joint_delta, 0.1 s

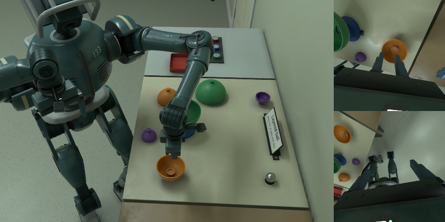R joints 135 46 -98 119 -50 97 -107, 314 -159 338, 0 0 -100, 0 -100 0, 110. L joints 104 25 -108 88 -74 89 -74, 471 125 137, -14 12 -98, 71 -68 -18, 30. Torso joints 359. Base. Camera 1031 -317 1039, -57 42 -70, 61 80 -2

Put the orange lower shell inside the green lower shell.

L463385497335513538474500
